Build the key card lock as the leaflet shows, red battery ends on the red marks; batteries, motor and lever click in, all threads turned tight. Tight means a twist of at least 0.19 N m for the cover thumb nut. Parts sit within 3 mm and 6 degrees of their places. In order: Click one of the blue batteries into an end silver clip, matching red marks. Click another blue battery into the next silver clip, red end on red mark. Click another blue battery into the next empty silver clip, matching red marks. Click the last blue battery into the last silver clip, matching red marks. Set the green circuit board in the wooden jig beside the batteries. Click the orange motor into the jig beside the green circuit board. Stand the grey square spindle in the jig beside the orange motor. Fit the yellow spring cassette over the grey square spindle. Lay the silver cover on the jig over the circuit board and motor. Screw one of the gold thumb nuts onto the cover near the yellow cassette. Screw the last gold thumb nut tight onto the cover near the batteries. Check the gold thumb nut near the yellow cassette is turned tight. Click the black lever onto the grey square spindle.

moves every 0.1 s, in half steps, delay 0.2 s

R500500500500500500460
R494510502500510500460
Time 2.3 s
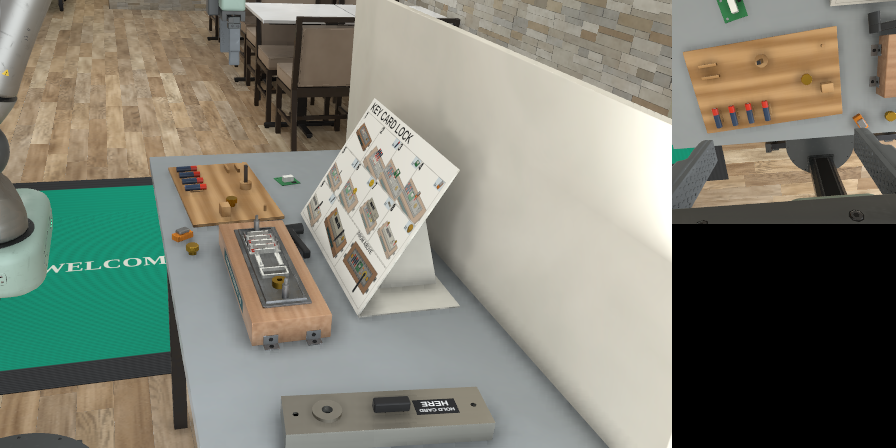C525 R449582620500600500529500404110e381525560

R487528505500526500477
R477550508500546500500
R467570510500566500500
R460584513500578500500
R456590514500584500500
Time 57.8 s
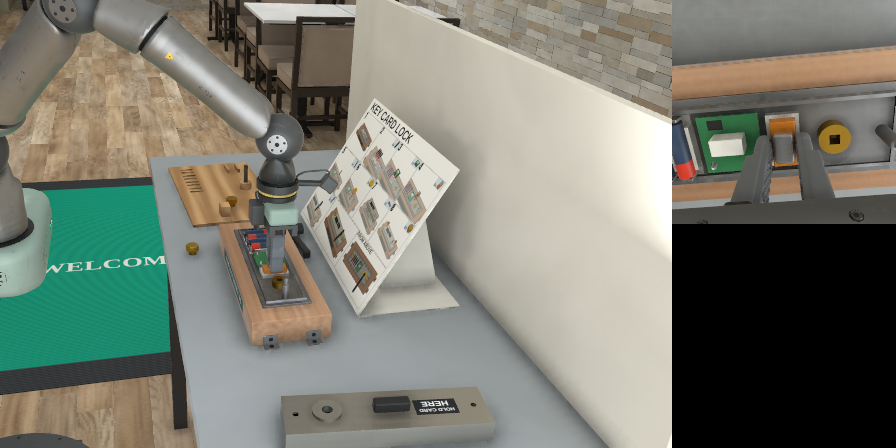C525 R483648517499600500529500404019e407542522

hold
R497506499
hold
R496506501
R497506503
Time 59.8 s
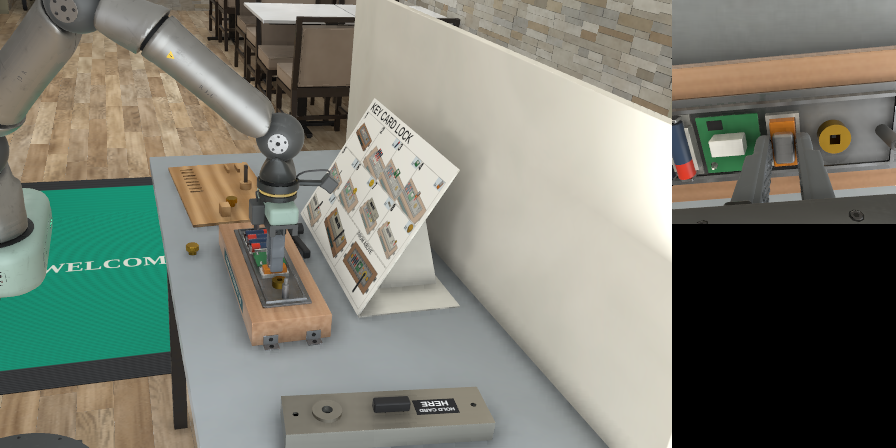C525 R483648517499600499529499404019e407542522

R497506499
R496506499
hold
R497506499
hold
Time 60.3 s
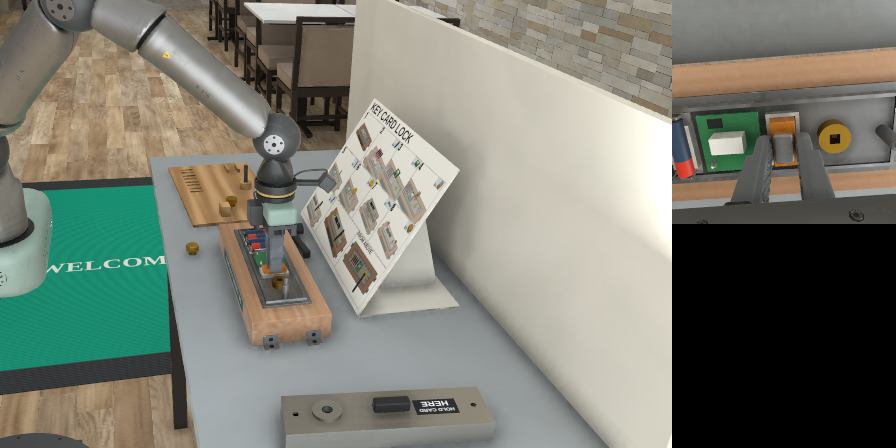C525 R483648517501600500530500405019e406541522

R497508497
R498508494
R496506495
R495506493
R495506491
R492508490
R490508491
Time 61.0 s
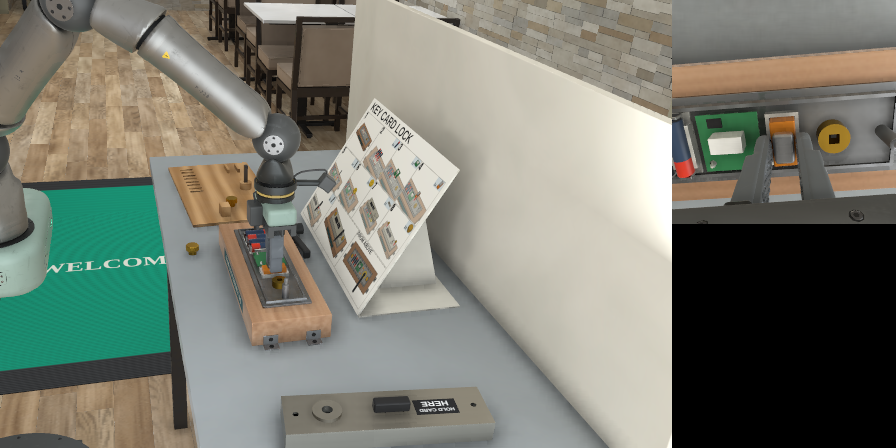C525 R483648517501600501530500405019e406541521

R488508490
R490508491
R494508494499502503500
R496508495500502500500
R499508496502502499500
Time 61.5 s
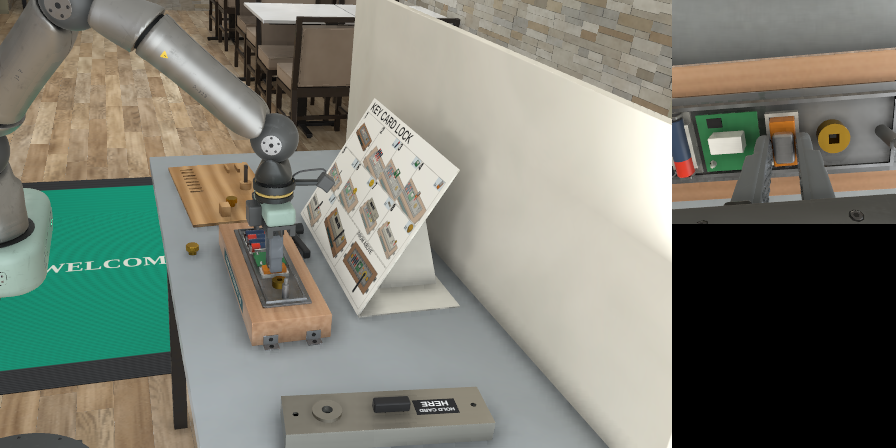C525 R483648517502600501530501404019e405541521

R499508498502502499500
R497504497
R492502496500500500500
R490502497
hold
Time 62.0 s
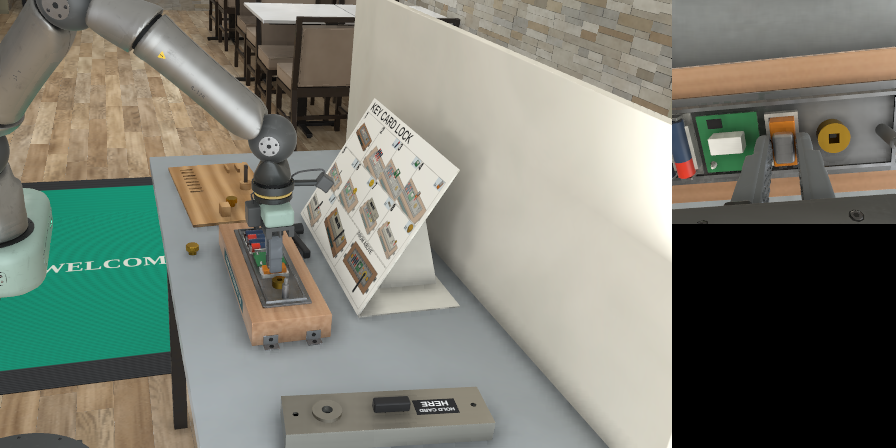C525 R483648517504600503529501404019e404540520

R487506498
hold
R487508498
R490508497500500506500
R493508498
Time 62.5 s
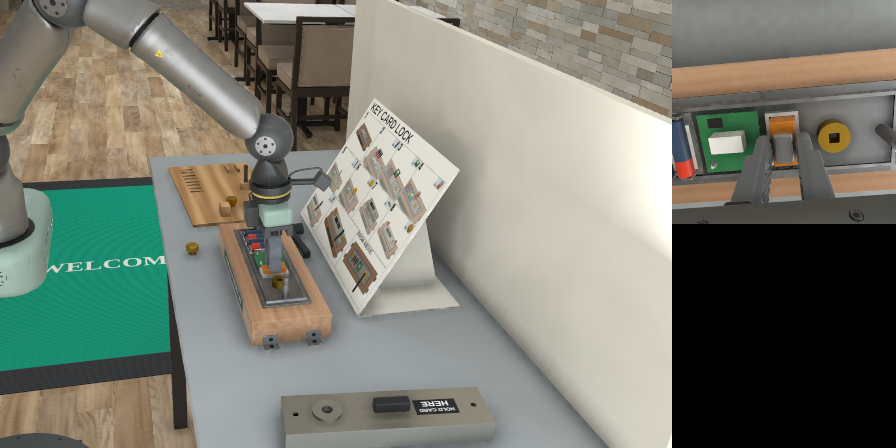C525 R483648517506600503529501404019e404539521

R497508499499498504500
R502508499
R504508499
R504508501
hold
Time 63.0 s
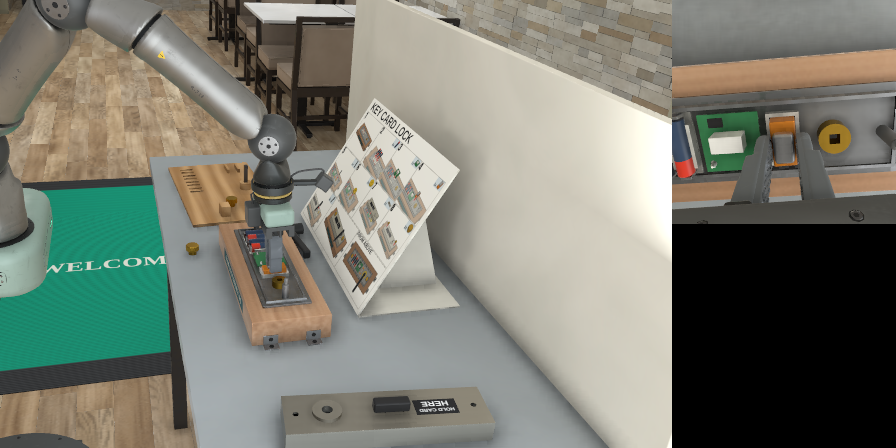C525 R483648517503600502530501405019e405541521

R503506501
hold
R501506502
R501506504
R502506506
R503506508
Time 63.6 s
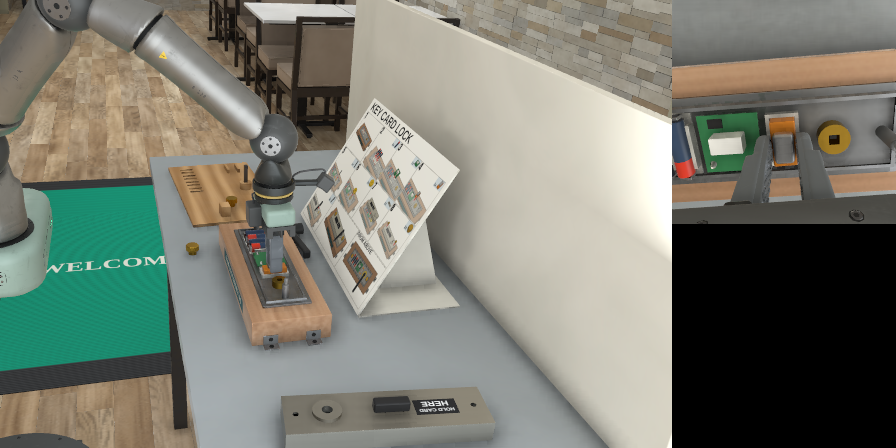C525 R483648517503600502530501405019e405541521

hold
R503506509
R507506512
hold
R507506514
R505506509
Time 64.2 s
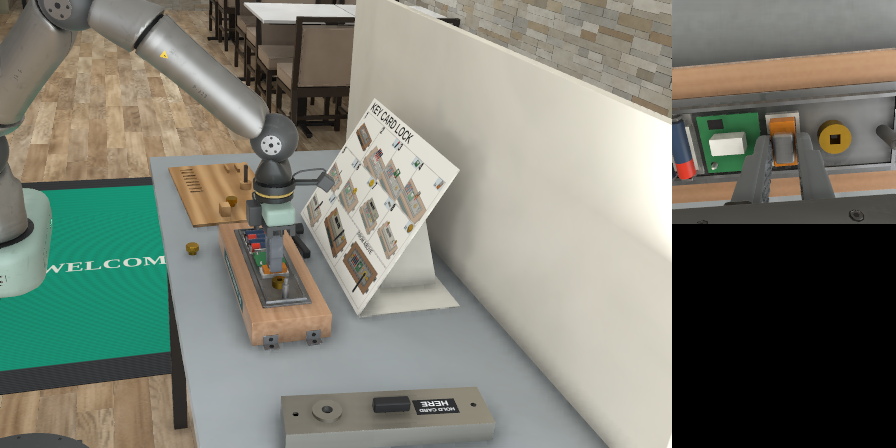C525 R483648517502600501529500404019e406541521

R502506506502500499500
R501506504500500500500
R499506503498500501500
R498504501
R498502501
R497500499
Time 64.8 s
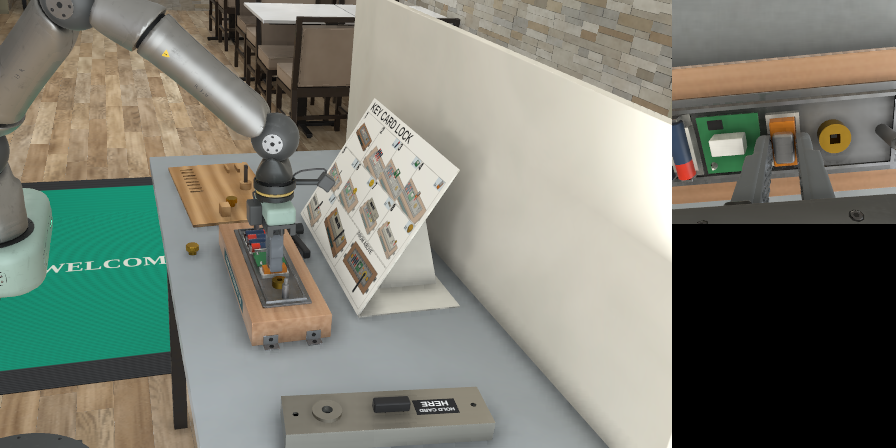C525 R483648517502600499529499404019e406541522

R499502498
R499504498
R500506500
hold
R503506501
R504506501
hold
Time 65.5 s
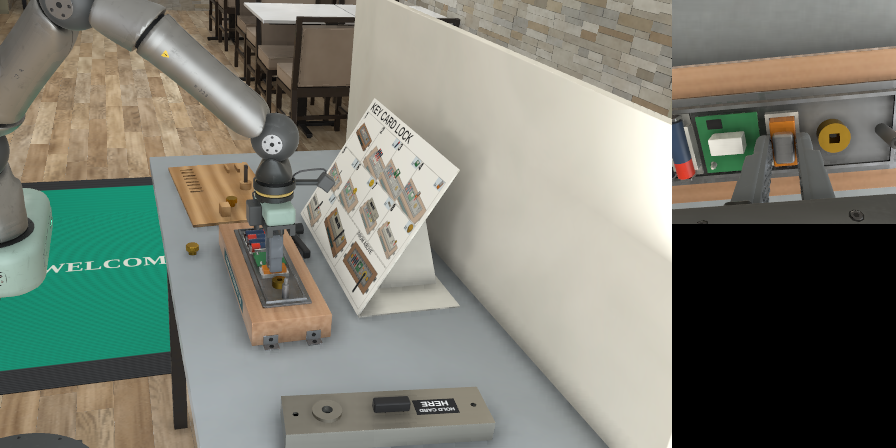C525 R483648517502600500529499404019e406541522

R506508500
R508506499
hold
R512506498
R514506497
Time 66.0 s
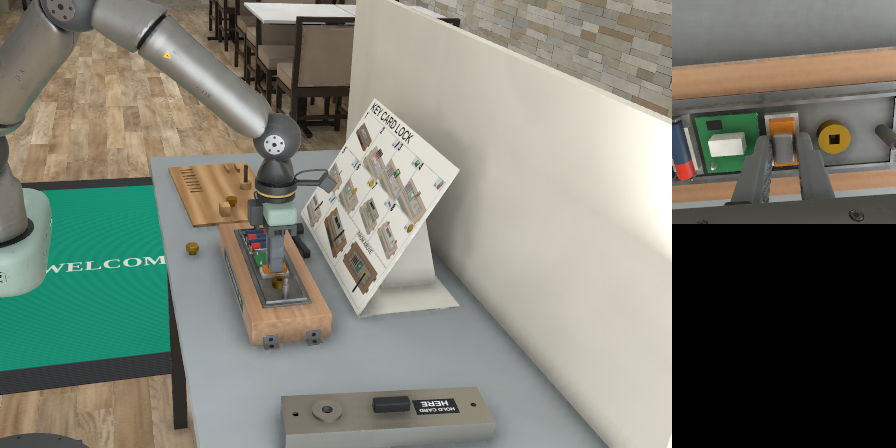C525 R483648517501600500529500404019e406541522

hold
R509504497
R506504498
R501504497
R497506499
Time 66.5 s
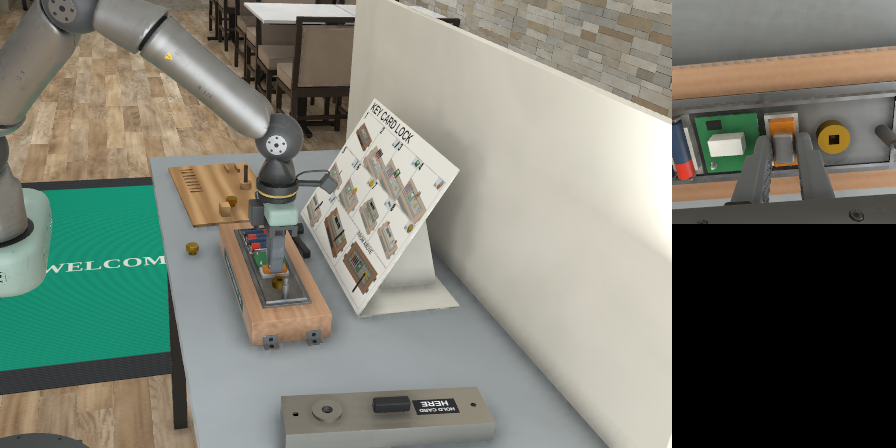C525 R483648517500600500529500404019e407542522

R496506499
R494506500
R496506499501498502500
hold
R497506499
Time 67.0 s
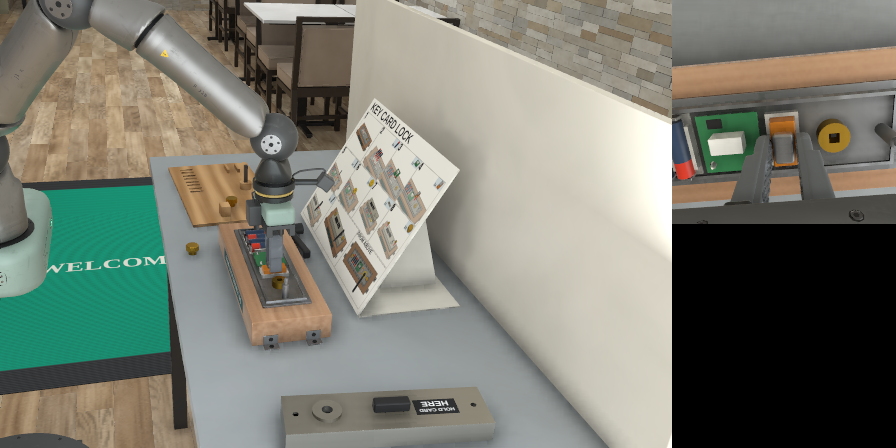C525 R483648517503600500529499404019e405540522

hold
R497508497
R496508495
R495506493
R497506492
R496508489
R493508488
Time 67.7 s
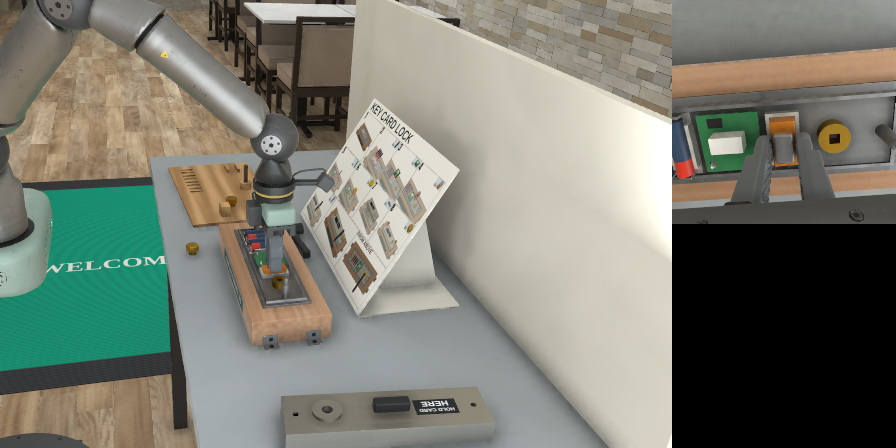C525 R483648517502600501530500405019e405541521

R493506486
hold
R493508488497502503500
R497508491497504503500
R498506494497506503500
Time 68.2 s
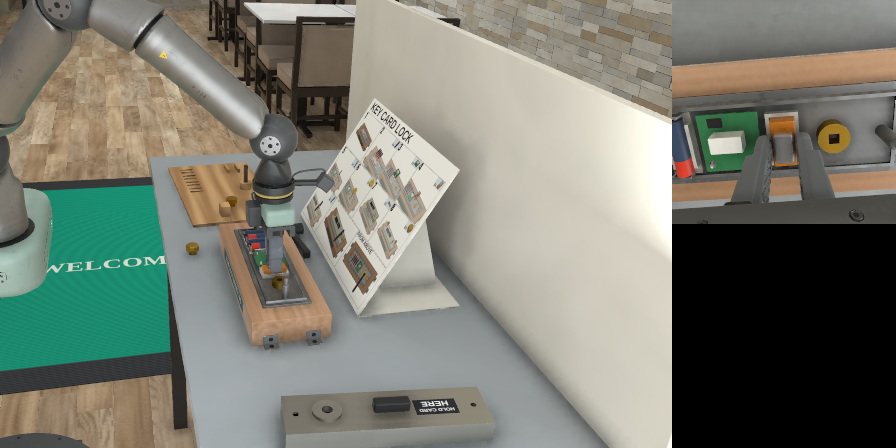C525 R483648517503600502530501404019e405541521

R499508496
R499508498
R500506500498500501500
R501506502498498501500
R501506502500496500500
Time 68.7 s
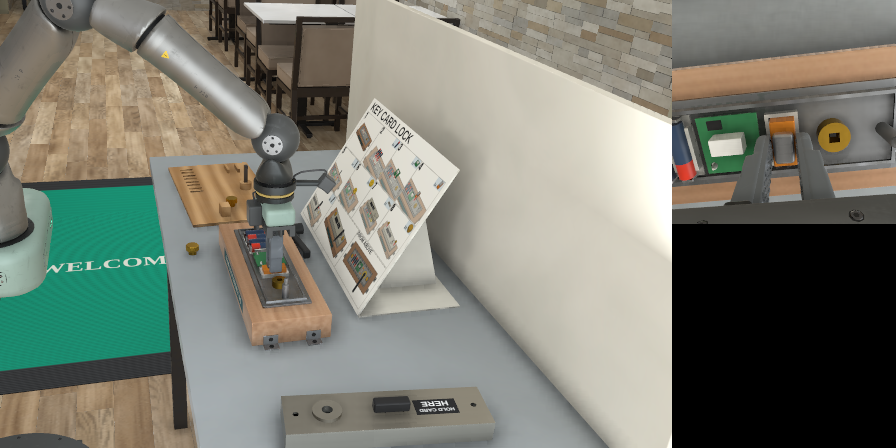C525 R483648517501600501527500404019e406541522

hold
R500508500
R497508499
R496506499
hold
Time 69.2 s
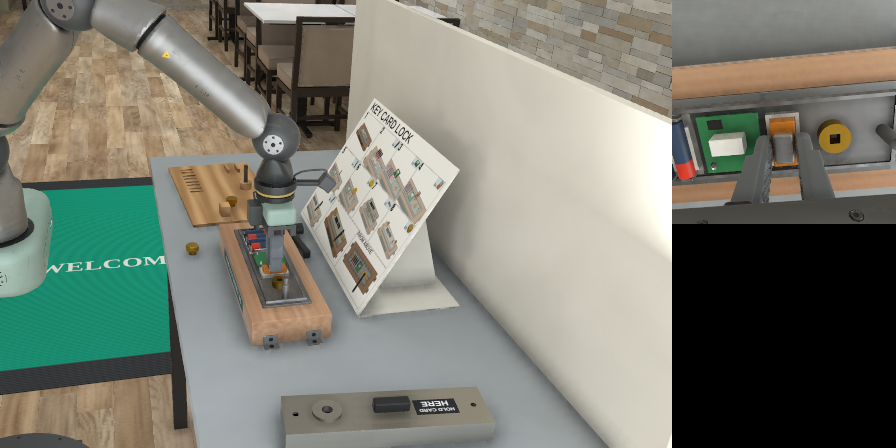C525 R483648517501600500529500404019e406541522

R495506498
R492508496
R491508499
R489506498
R485508499
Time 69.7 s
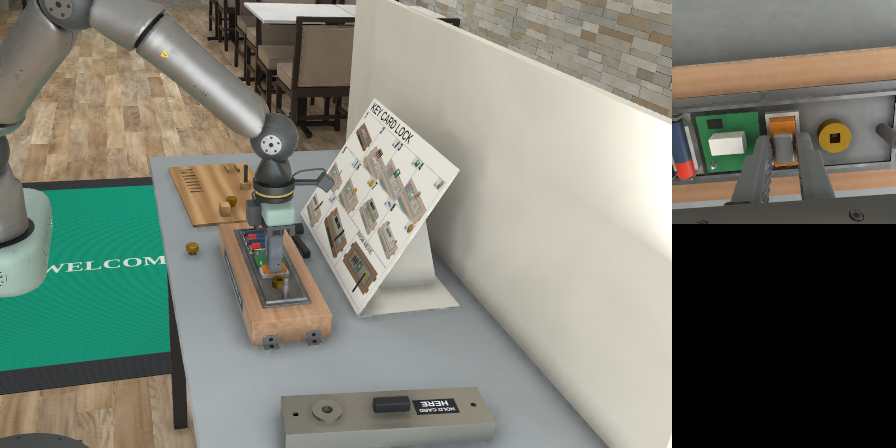C525 R483648517503600501529500404019e405540522

hold
R487508498
R491508499
R496510499
R499508498
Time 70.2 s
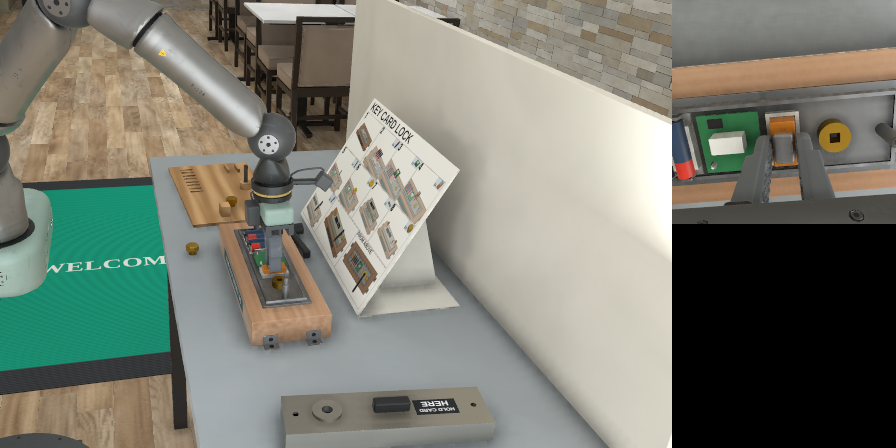C525 R483648517504600500529499404019e404540522

R504508499
R506508498
hold
hold
R503506501
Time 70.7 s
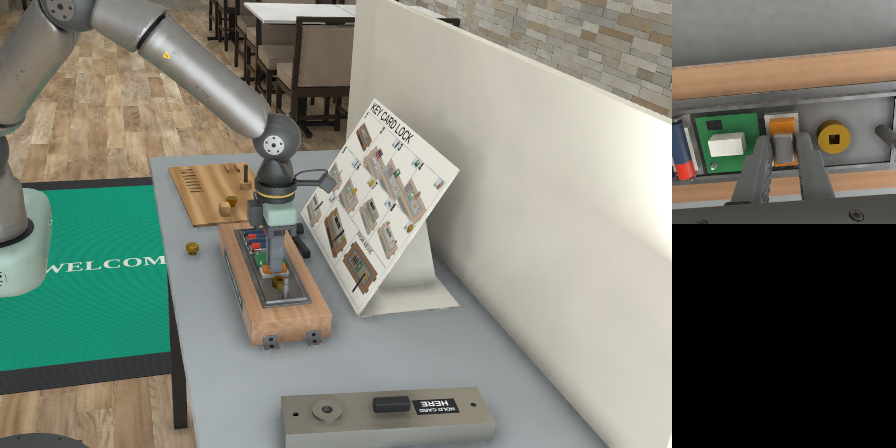C525 R483648517501600501529500404019e406541522

R502506499499500498500
R500506500
R501506502
R501506504
R499506504
R498506505
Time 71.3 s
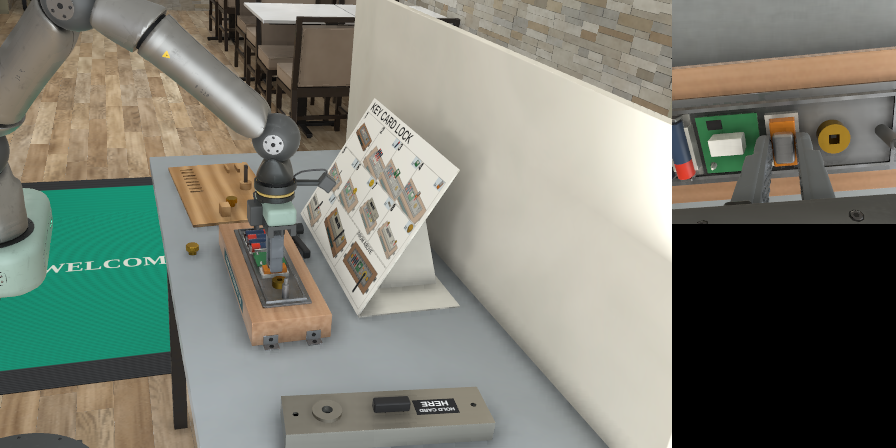C525 R483648517502600500529500404019e406541522

R498506507
R499506509
R498506511
R498508513
R500508517
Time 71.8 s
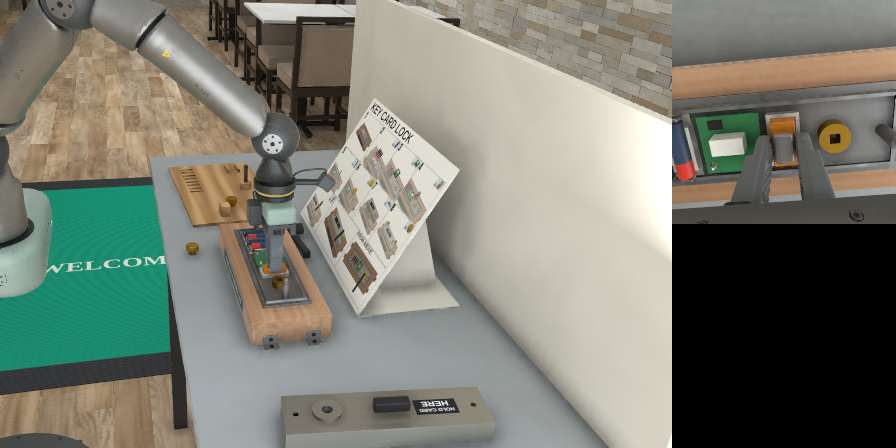C525 R483648517502600499529499404019e406541523

hold
R500506513504498501500
R501506508
R502508506504496501500
R501508504
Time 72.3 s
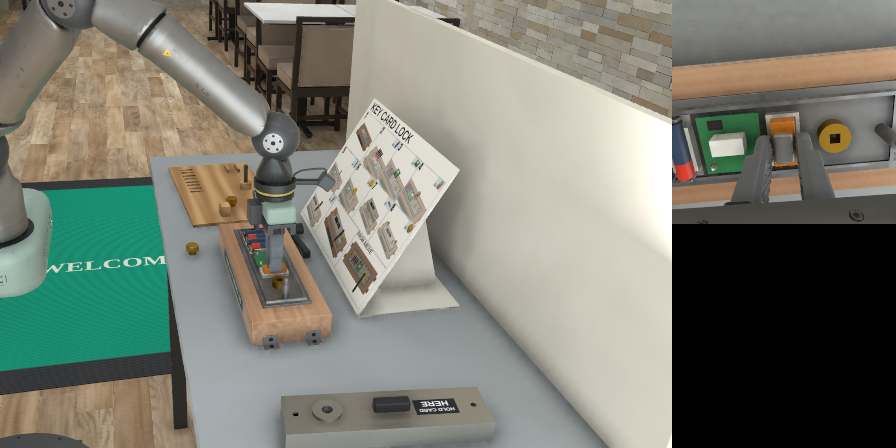C525 R483648517502600498529498404019e406540523

hold
hold
R501512504
R501516504
R501518504
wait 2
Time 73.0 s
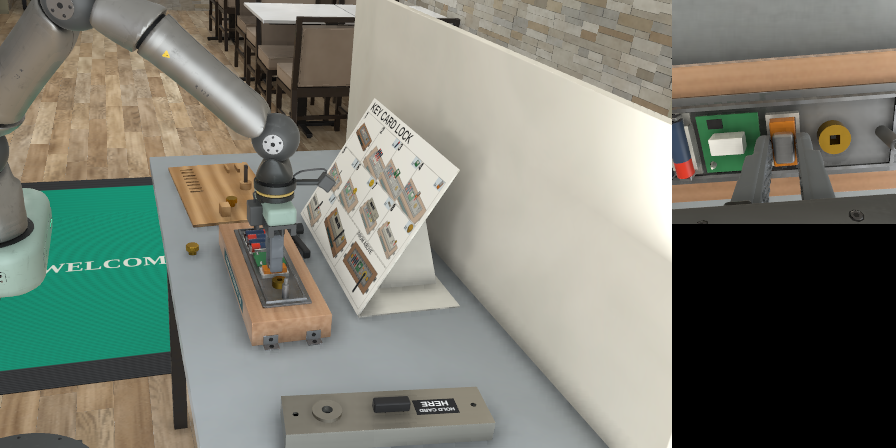C525 R483648517502600500530499405019e406541522

R501510504
R501506504502500499510
R501506504502500499507
R501500502
R499478504
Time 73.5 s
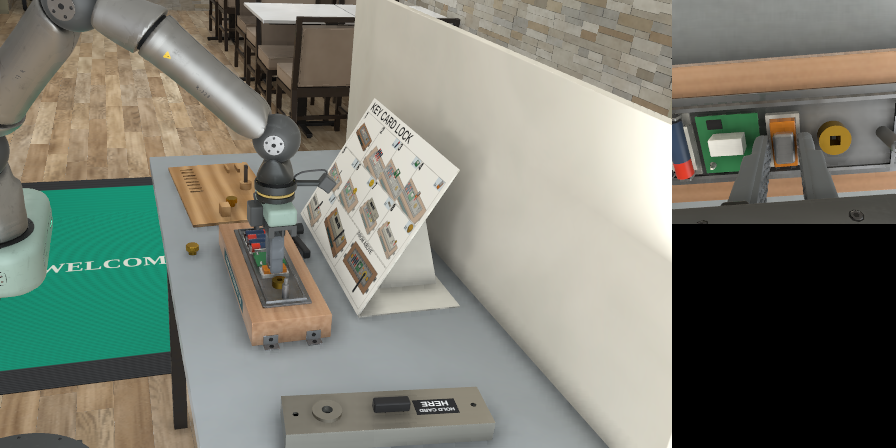C525 R483649517501600500530500405027e406541522

R497458514500500500506
R490454548
R481460583500498500500
R477476606
R475490613
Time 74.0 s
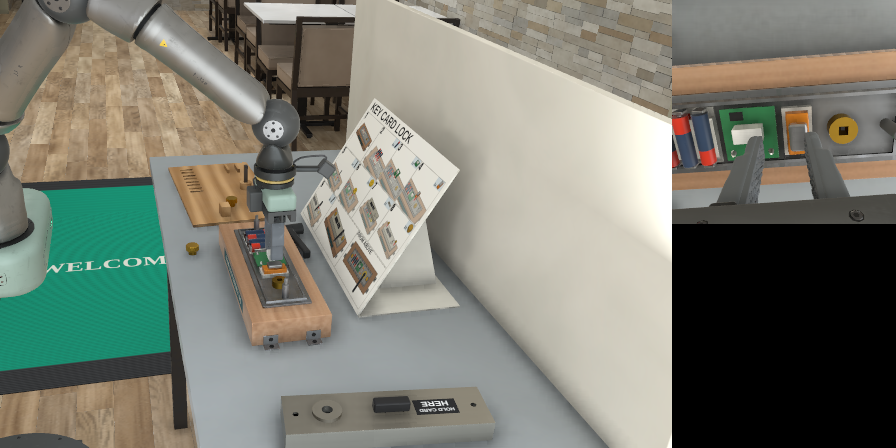C525 R482642522501600501530500405032e403538525

R474498616500498500500
R474500616
R474500616501498502500
R475500618
R475500618500498500500
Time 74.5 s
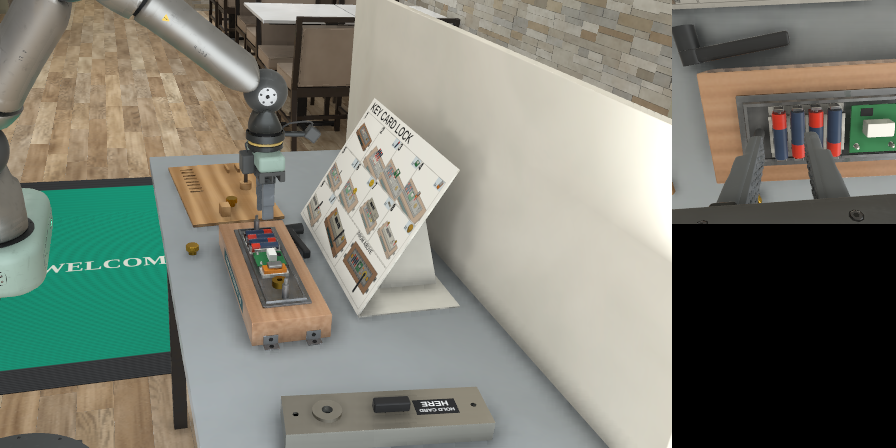C525 R474638557502600500532500405032e398532541

R474500616500498500500
R476500615e507506538
R474500616
R474500616500498500500
R475500618
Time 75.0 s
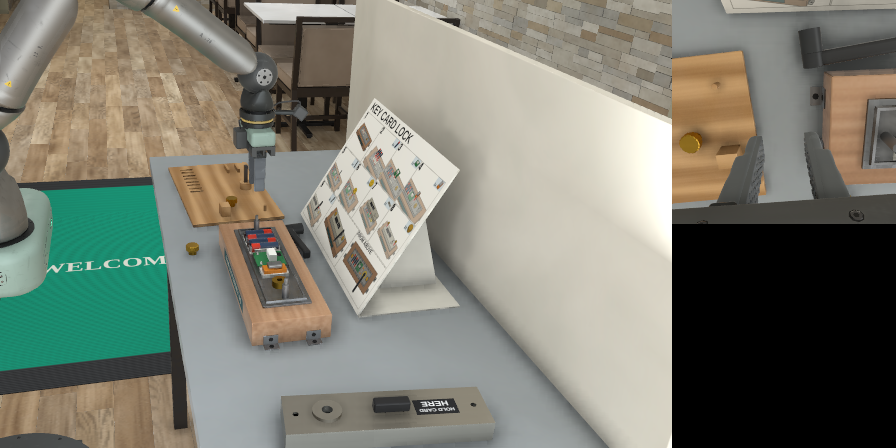C525 R468638586501600500534500406032e399533550

R476502615501498502500
R474504616
R477506611502498499500
R479512599
R486520567500498500500
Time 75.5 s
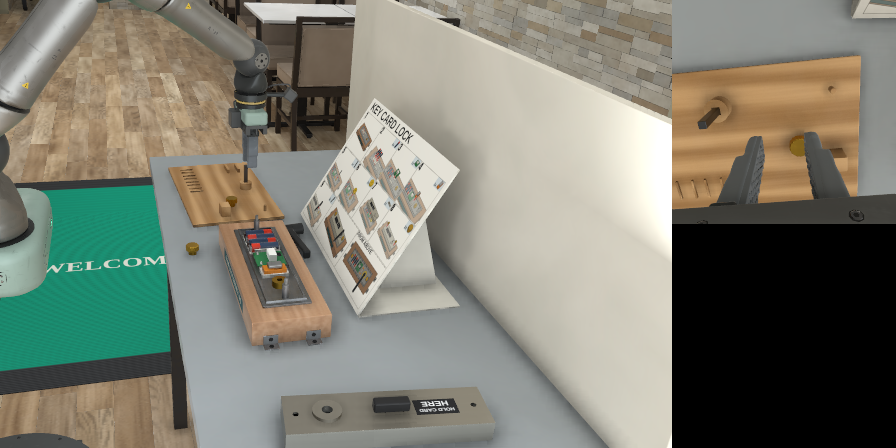C525 R460639622500600500535500406032e402538568

R491526535
R498516511
R501506502
R500500500
hold
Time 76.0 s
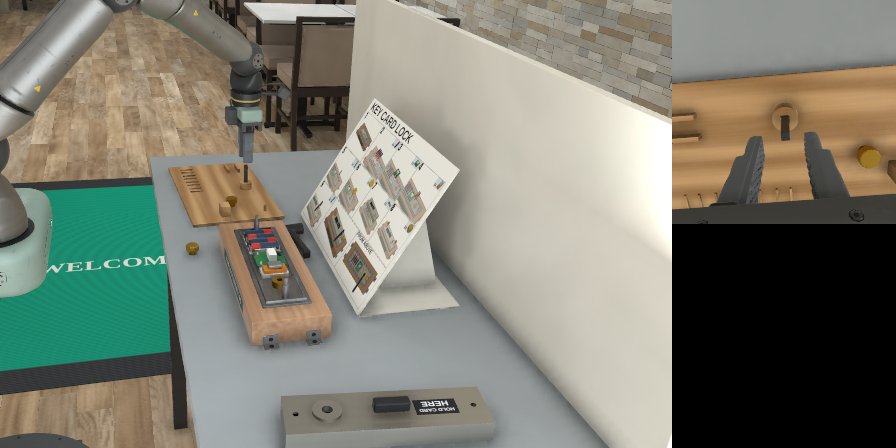C525 R457643635500600500536500407032e404543575

R500502500
R501518497500502500500
R501536497500504500500
R502540499
R500536500
R497520499
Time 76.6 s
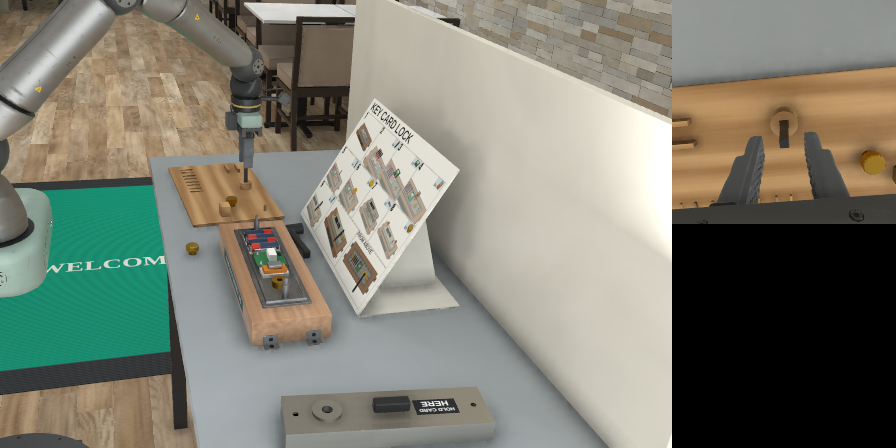C525 R457649635500600500534500406032e406545576

R500506500
R500500500
R500500500500500500468
hold
hold
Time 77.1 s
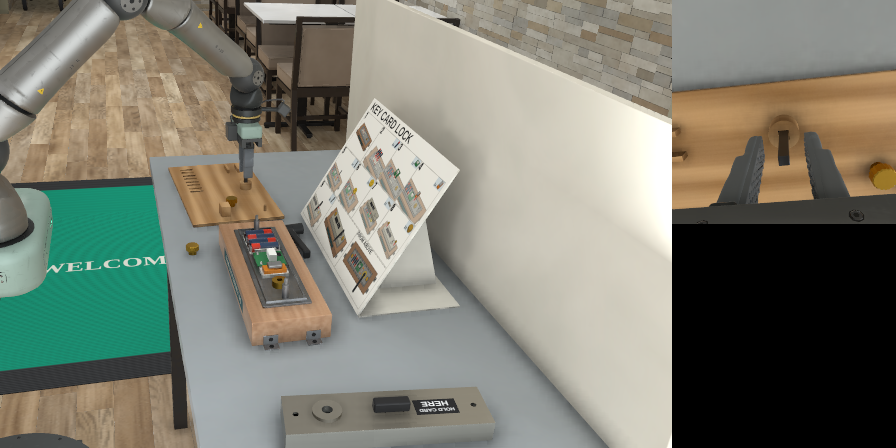C525 R457652635500600500535500406032e407546576

hold
hold
hold
R500476500
R501448497
R504420482
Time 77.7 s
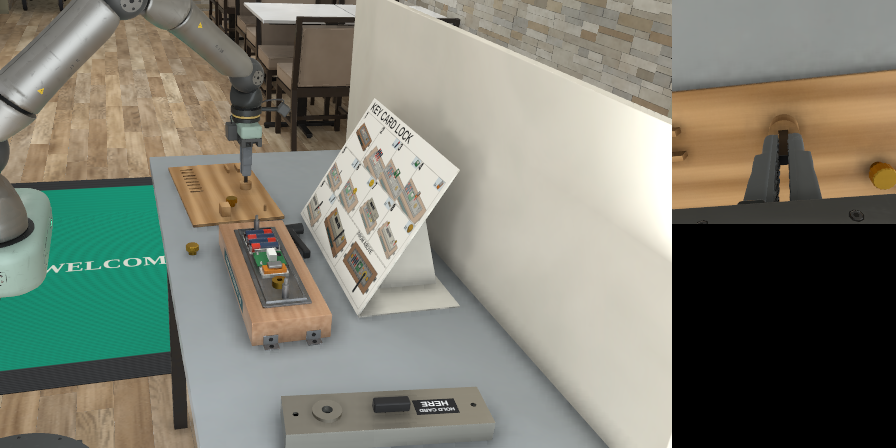C525 R457652635500600500535500406007e407545576

R509406461e473462456
R516420428500502500500
R523448400
R526474384
R528490379498502501500
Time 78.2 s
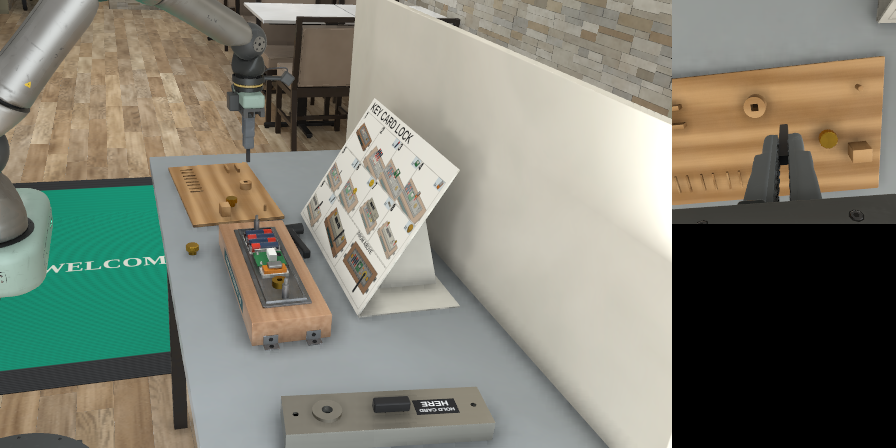C525 R460630619501600500534500406007e398535564

R528500377
R528502377500502500500
R528500377
R528500379
R528498379500502500500
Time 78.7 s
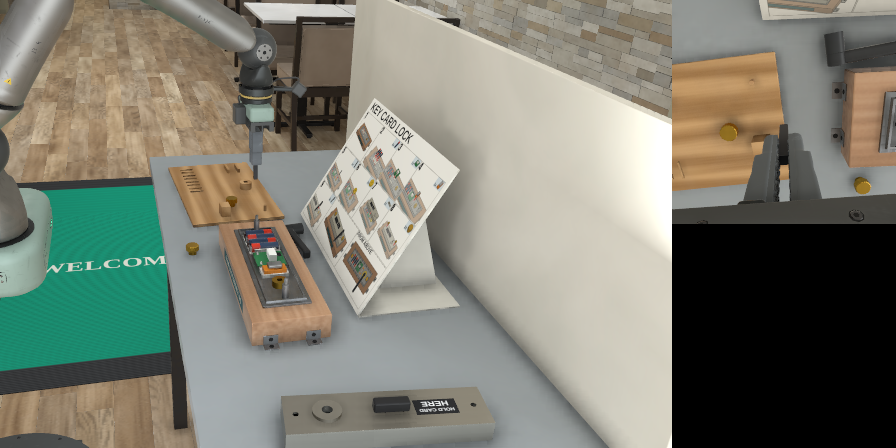C525 R468629585501600501532500405007e395530550

R528500377
R528500377498502501500
R528500379
R528500379500502500500e512512451
R528500377
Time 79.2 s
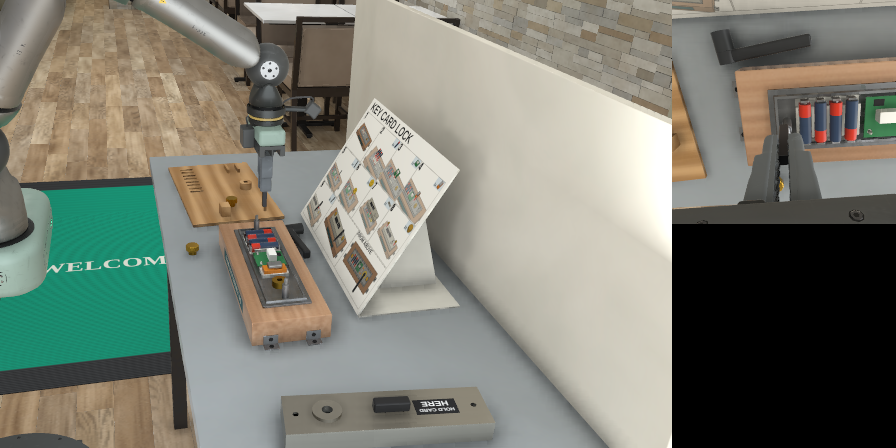C525 R476629551500600500531500405007e396531538

R528502377
R528504379
R527514386500502500500
R524526396
R516534432
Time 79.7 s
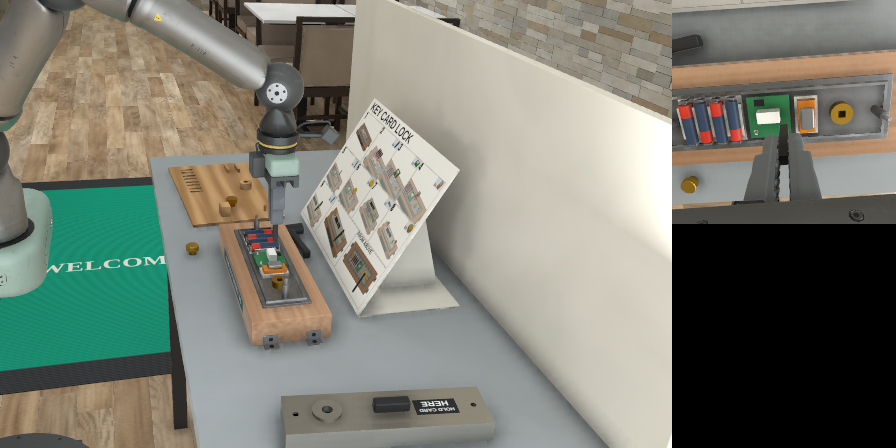C525 R484630517500600501530501405007e401536525

R508536469
R503520490
hold
R500500500
hold
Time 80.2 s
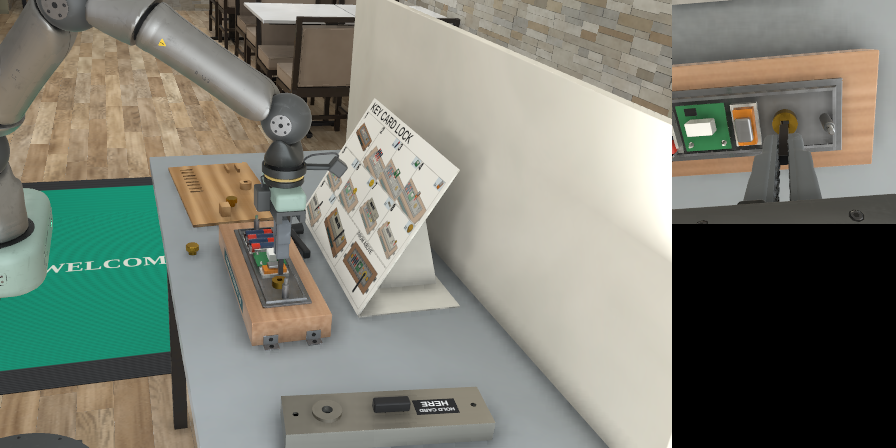C525 R486637507500600501530501404007e405541520

R499502503
R499508503500502500500
R500516500497502499500
R500520500
R498516501
R500514500
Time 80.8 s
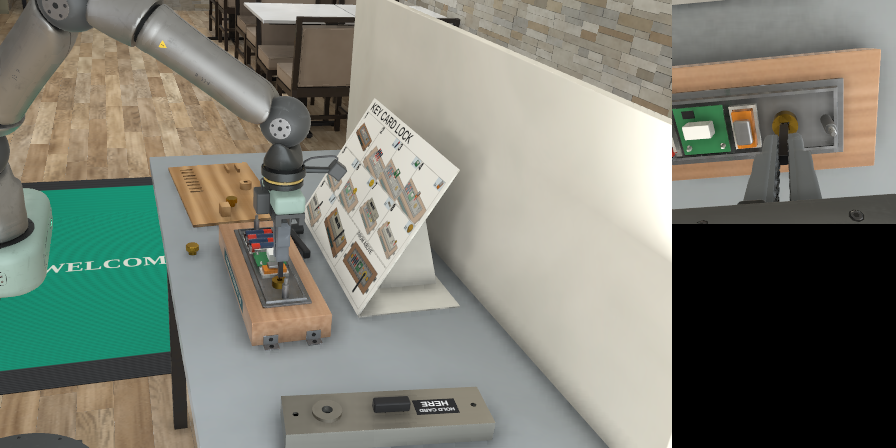C525 R486639507500600500529500404007e405541520

R501514502
R500508500
hold
hold
R501502502501500502512
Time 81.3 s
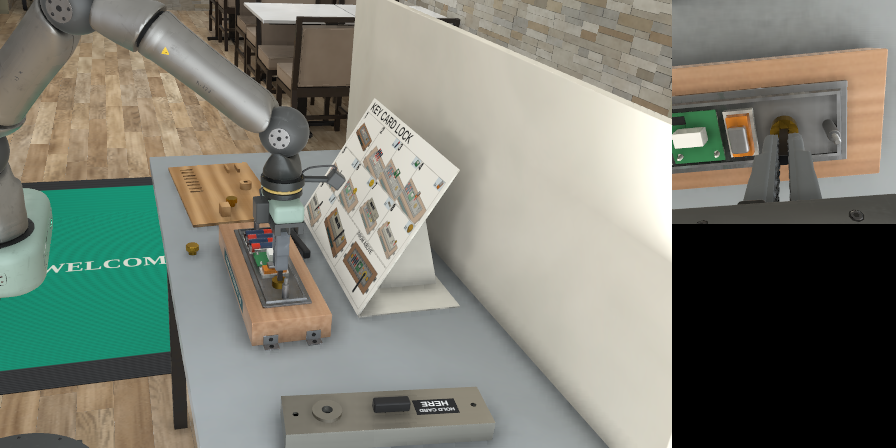C525 R486642507501600500529499404007e406542520

hold
hold
hold
R500488500
R500464500
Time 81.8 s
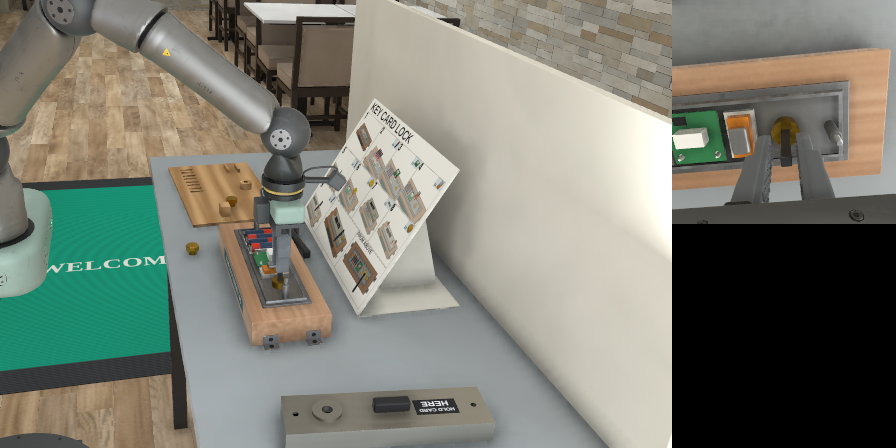C525 R486642508500600500529500404019e407542520

R498436513
R499412532501498497500
R502412563501496497540
R500434594501494497540
R501464614502492499530
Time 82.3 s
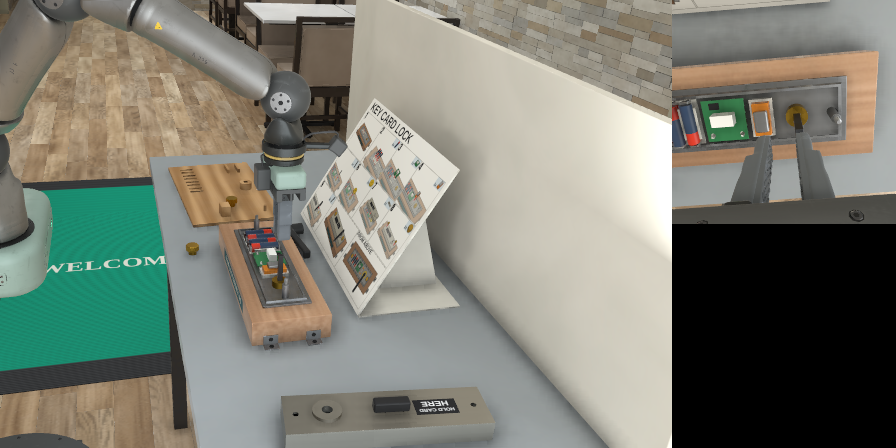C525 R486627513501600500530500404019e402538523

R500484623502490499500
R501496625503492497500e499494532
R502500627503492497500
R501502625501492497500
R502502629501490497500
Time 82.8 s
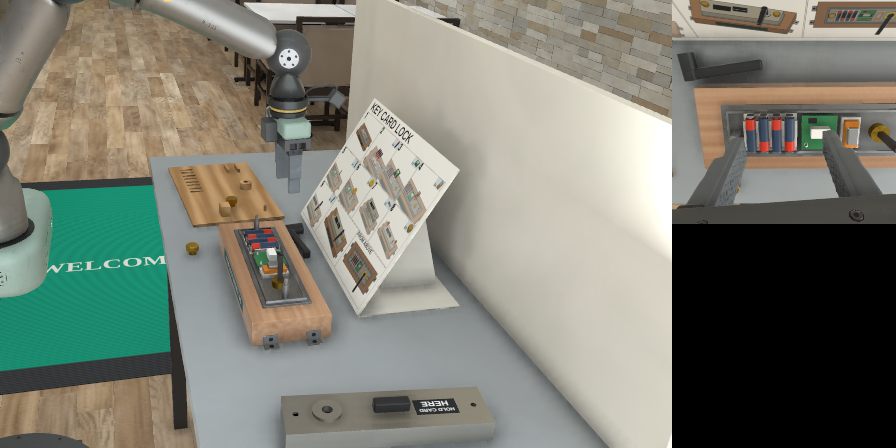C525 R486619549504600502538501407061e399533536

R500500628503490497500
R501500625503492497500
R501500625503492497500
R501500625503492497500
R504500626501492496500
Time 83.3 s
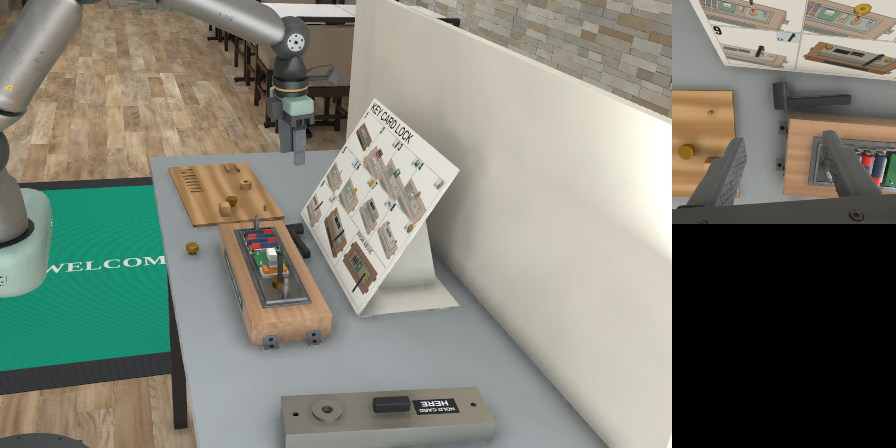C525 R486620585506600504546501411061e403535548

R508500627501490496500
R517500624503490497500
R532500618503490497500
R553504600502490495500
R575512573502492495500
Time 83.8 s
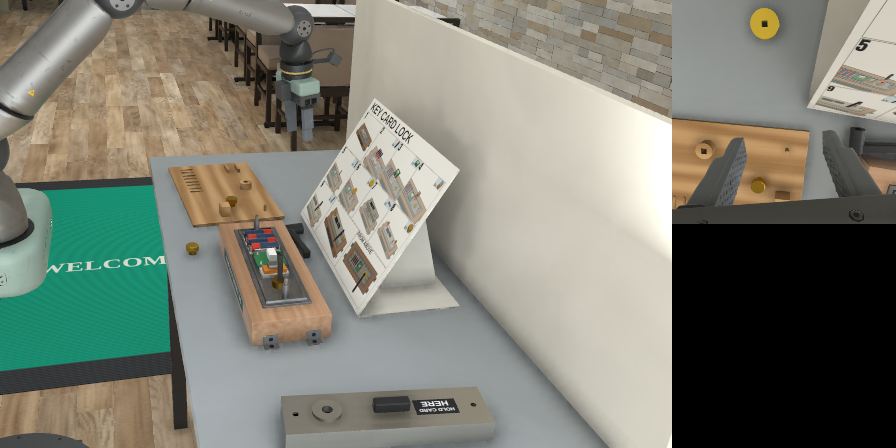C525 R490619619509599506553501415061e412546565

R585526546501494497500
R572564527501494497500
R552600515
R532612505501498497500
R518608504
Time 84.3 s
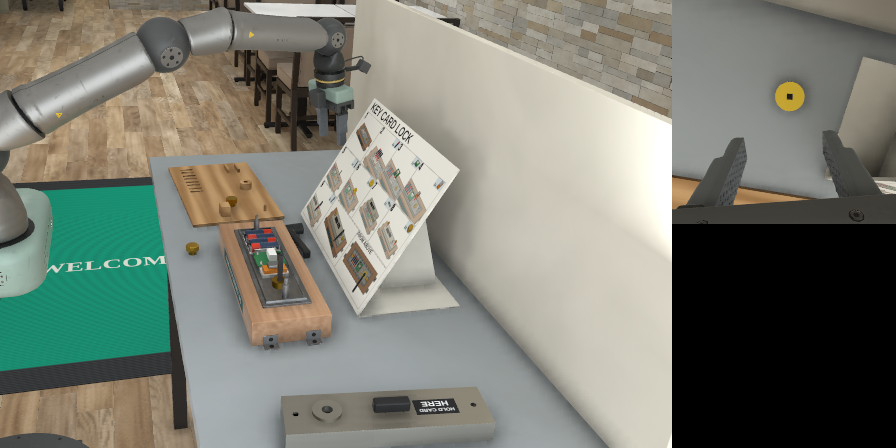C525 R509633632510599508558500419061e426573579

R506582500
R502554499
R500524500
hold
hold
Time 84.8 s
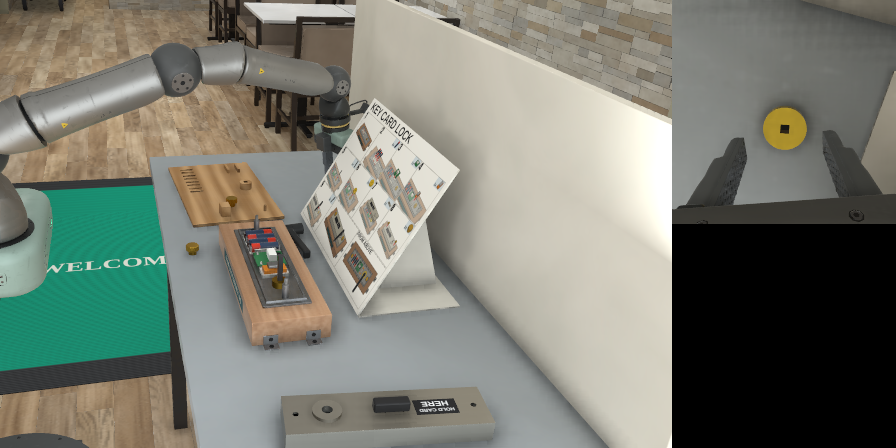C525 R511652633511599508559500419061e429580580

hold
R502518499500516500500
R504538501500528500500
R503544503500522500500
R503538503500512500500
R503522501
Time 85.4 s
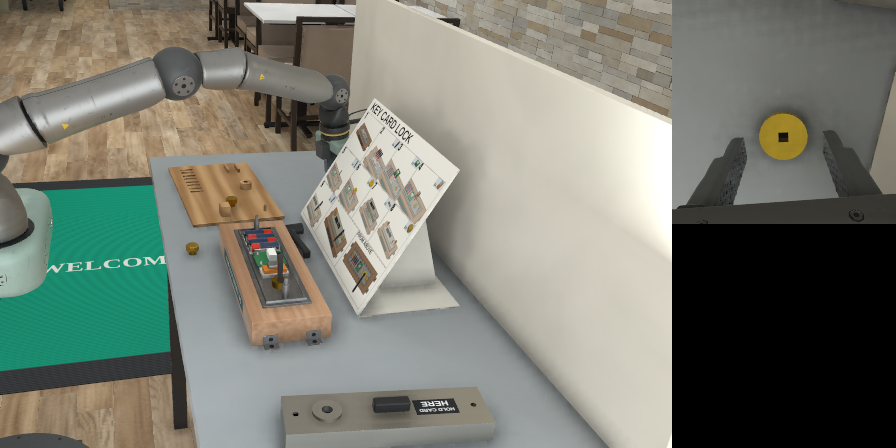C525 R512659633512599507547500412061e430583581

R502508499
hold
R500500500500500500460
R500500500500500500460
R500500500500500500460
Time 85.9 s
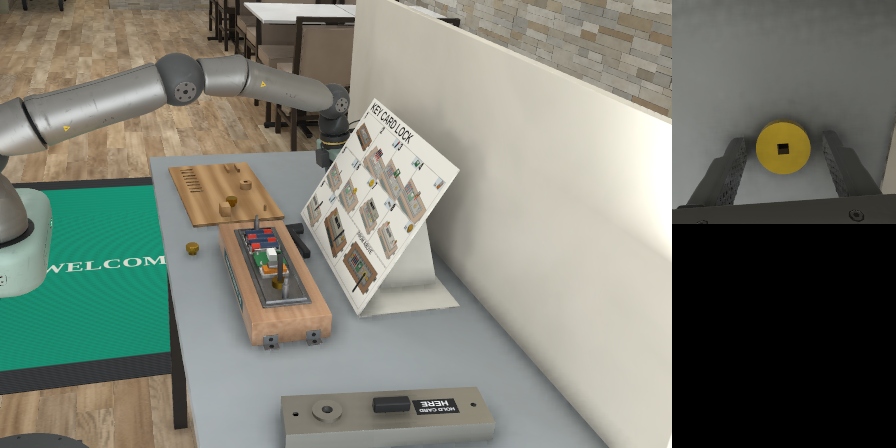C525 R512662633512599506545500411052e430585582

R500500500500500500490
R500500500500500500490
R500500500500500500490
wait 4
R489480498500498500500e497474486
R473462495500492500500
R438460488498484501500
R407470483498476501500
